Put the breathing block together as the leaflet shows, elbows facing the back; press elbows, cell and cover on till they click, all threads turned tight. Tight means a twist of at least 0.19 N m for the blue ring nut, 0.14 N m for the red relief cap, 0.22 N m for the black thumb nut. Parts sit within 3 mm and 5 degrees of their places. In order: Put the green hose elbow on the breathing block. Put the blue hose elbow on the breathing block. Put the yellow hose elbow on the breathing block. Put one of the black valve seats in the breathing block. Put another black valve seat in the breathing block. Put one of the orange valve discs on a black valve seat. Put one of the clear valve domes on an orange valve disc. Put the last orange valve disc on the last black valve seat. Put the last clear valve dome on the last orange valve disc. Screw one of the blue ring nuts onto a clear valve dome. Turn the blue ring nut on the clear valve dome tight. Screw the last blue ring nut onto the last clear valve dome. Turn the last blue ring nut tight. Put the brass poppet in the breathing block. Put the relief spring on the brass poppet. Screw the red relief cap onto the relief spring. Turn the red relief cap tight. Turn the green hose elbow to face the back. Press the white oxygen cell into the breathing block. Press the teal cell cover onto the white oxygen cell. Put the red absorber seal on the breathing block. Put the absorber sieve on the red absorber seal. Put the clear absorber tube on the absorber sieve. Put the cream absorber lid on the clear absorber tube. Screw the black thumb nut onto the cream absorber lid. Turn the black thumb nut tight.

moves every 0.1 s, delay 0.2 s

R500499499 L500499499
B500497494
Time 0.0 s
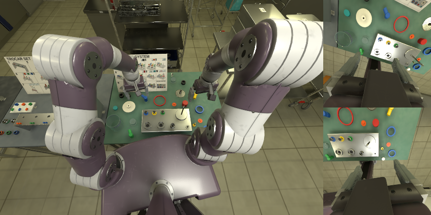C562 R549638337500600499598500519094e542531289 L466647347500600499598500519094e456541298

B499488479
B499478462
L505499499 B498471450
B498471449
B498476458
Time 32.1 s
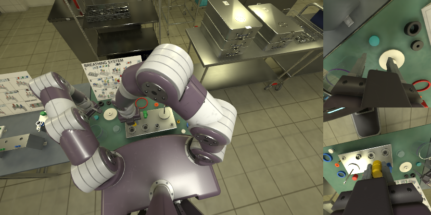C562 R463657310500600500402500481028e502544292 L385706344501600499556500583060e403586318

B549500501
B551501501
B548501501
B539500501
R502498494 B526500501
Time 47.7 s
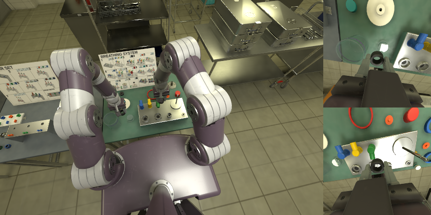C562 R499680358500600501598500518038e515561326 L433688342500600500598500520038e437564320

R493527470
R495520477
R497513485
R499507492
R500504495
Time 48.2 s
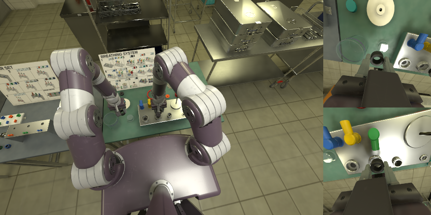C562 R496694345500600501598500519038e507569326 L433688342500600500598500520038e437564320

hold
hold
hold
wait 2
R499504496499500500500
R497510494
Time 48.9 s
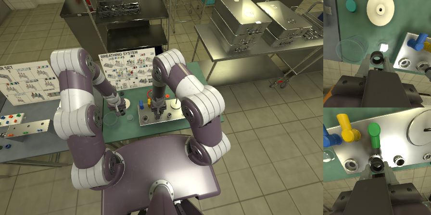C562 R495695343500600500598500519038e506571326 L433688342500600500598500520038e437564320

R497514495
R498514497
R500513498
R501511499
R501508497
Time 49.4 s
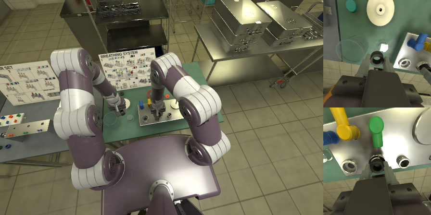C562 R494701341500600499598500519038e504576327 L433688342500600500598500520038e437564320

hold
hold
R501500498500500500515
hold
hold
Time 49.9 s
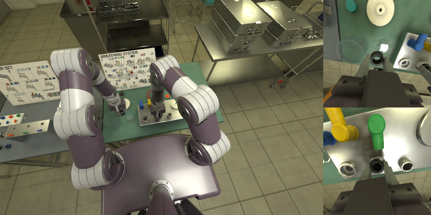C562 R494704341500600500598500519038e503578328 L433688342500600500598500520038e437564319

R500497499 L502499499
R500492499 L507500499
R502487500500499500500 L515502498
R506484506500493500500 L528504496
R512483514500486500500 L541506494500501500500
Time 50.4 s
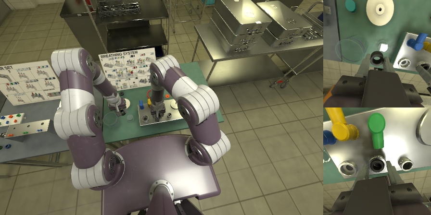C562 R494703341500600500598500519053e503577327 L434688342500600500598500520038e438564320

R520488525500476500500 L553508494
R527495535500467500500 L559509493500501500500
R531501544500465499500 L553509494
R531503549501469499500 L542508495501501499500
R524505550501487499500 L529506496
